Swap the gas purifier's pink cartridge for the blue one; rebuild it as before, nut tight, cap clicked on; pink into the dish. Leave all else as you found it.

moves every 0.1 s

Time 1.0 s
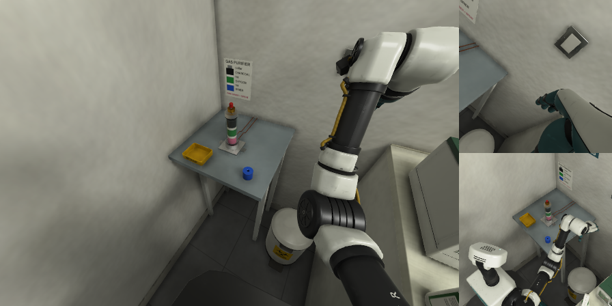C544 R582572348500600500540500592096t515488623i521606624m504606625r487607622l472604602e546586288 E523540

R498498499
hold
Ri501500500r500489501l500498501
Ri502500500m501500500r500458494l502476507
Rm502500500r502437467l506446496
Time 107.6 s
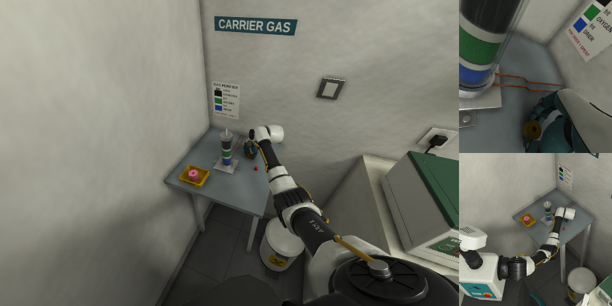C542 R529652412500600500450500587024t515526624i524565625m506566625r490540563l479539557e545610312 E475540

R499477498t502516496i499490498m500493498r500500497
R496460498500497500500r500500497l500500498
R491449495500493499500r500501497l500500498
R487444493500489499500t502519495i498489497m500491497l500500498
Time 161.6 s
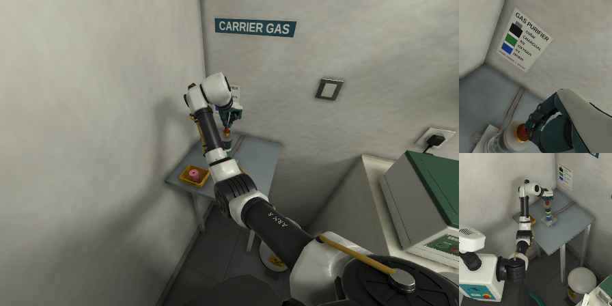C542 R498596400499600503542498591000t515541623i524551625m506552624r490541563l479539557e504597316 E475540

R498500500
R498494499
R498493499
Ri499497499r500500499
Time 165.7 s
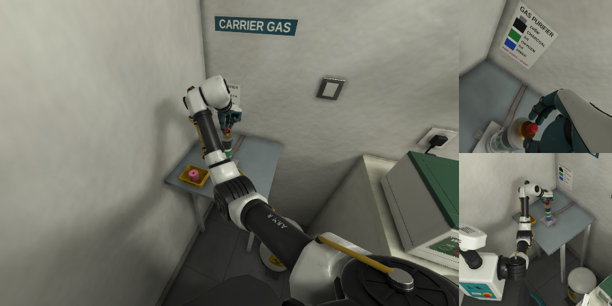C542 R498600397500600500542500591027t515526624i524568626m506567625r490540566l478539559e504598312 E475540

R500500499
Ri500494500m500495500
Rt500504500i500494500m500495500
Ri500494500m500495500
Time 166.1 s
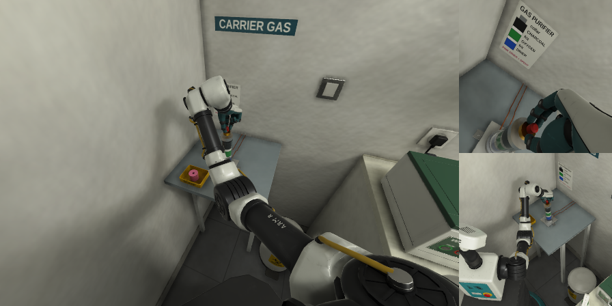C542 R498600397500600500542500591015t515531624i524561626m506561625r490540566l478539559e504598312 E475540

R499498498t500504500i500494500m500495500
Rt500504500i500499499m500499500
Rt500504500m500501500
Rt500504499i499494499m500496499
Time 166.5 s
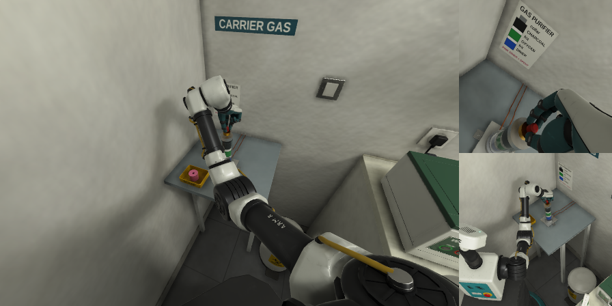C542 R498600397500600500542500591010t515535625i524559625m506560626r490540566l478539559e504598312 E475540

Rt501511496i498489497m500491496r500500498l501500498
R500497499t502519492i497486495m499487494r500500497
R499496498t502520492i497486494r500500497l501501497
R499495498r500500497
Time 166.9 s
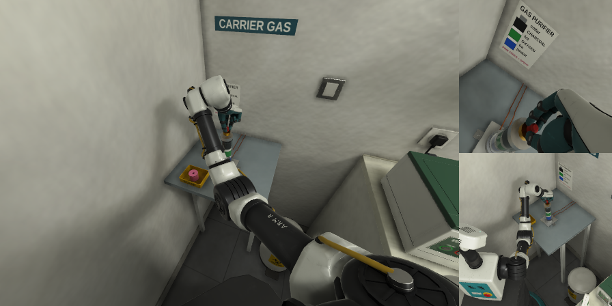C542 R498600397500600500542500591005t515536624i525555625m505557625r490540563l479540557e504598312 E475540

Ri497488495r500500497l500500498
Rr500500497l500500498
Ri496489496r500500497l500500498
hold
R500496498t501510497i498494498m500495498r500500499
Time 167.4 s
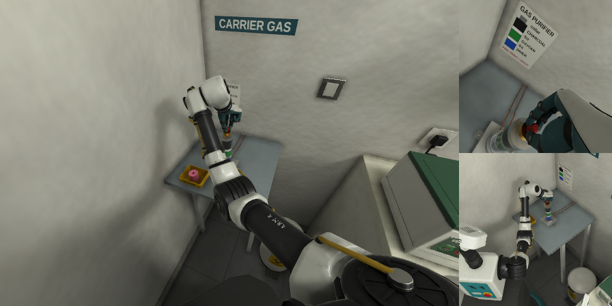C542 R498600397500600500542500591005t515536624i525556626m505557625r491540559l479540554e504598312 E475540

R500498498t501500500i501499500m500499500r500500501l500500501
Rt500498500i501501499m500502500
Rt500496499i501503499m500504499r500500501
R499499498t500490500i500512499m500511499r500500502l500500502
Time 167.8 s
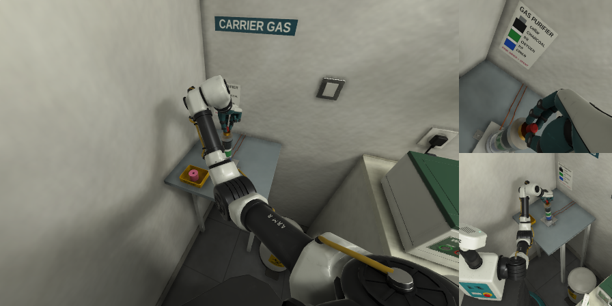C542 R498600397500600501542500591010t515533624i526558625m505559625r491540560l478540555e504598312 E475540

Rt500478501i499525499m500523500l501499502
R499493499t500470501i499532500m500530501r500500502l501499503
R500481499t500465499i499534500m501534500r500500502
R505473496502500503500t500475498i499523499m501525499r500500502l500500502
